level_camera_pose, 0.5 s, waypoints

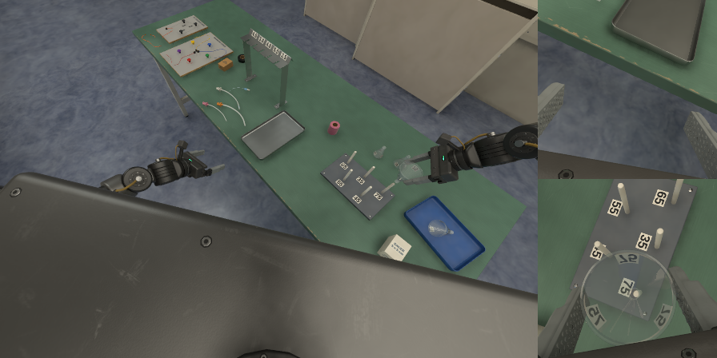R 480 600 321, -48 86 16, 32 0 95, 73. L -235 697 428, 53 59 61, 78 -7 -62, 110. Base. Camera 800, 0 90 44, 100 0 0
R620650330452586516532500595073 L441674357553559561578493438110 B500500500

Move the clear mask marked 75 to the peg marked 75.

R621662330452586516532500595064
